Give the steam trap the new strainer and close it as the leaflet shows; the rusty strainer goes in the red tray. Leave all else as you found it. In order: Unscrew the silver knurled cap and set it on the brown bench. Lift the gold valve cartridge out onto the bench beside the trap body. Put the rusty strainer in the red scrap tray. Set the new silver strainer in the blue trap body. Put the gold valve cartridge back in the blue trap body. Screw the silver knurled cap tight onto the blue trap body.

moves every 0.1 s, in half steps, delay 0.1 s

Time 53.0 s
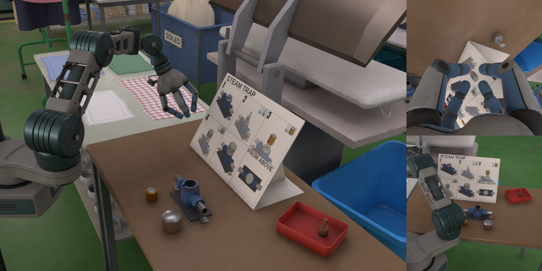C529 R484661588543590489590458510030t500475658i525500658m500525657r476500657e422590540

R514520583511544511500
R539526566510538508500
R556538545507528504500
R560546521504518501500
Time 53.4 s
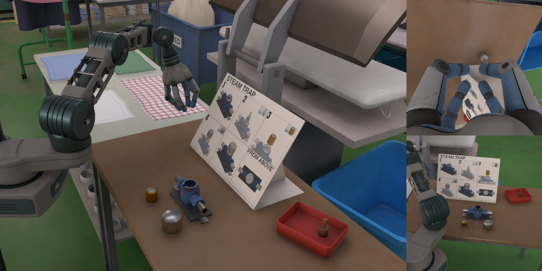C529 R486665607529595485591468475030t500475658i525500658m500525657r476500657e428599565

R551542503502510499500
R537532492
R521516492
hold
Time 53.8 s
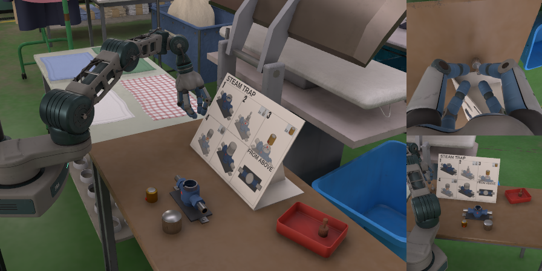C529 R496674609526595483589470466030t500475658i525500658m500525657r476500657e434606572

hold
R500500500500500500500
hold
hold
